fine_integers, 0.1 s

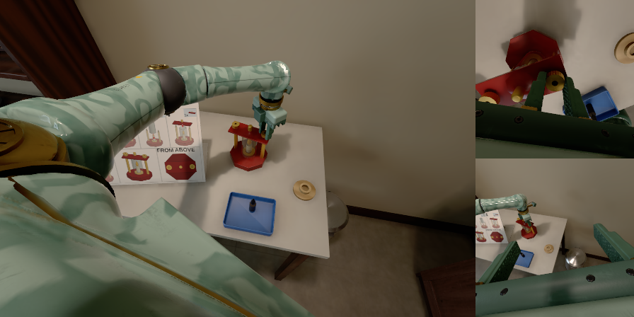R 373 -203 1448, 62 60 -50, 74 -67 11, 110. L 549 267 963, -1 0 -100, -37 -93 0, 26. Base. Head 37 53. Camera 90 44 1488, 48 36 -80, 60 -80 0
37344,-20250,144796,-22306,-10813,-13598,11000,54872,26711,96264,-30834,5896,222,2572,0,0,0,6375,9288

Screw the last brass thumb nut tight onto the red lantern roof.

37449,-20236,144772,-22308,-10814,-13589,11000,54973,26636,96117,-29857,10035,215,4072,5,-5,-2,6371,9287
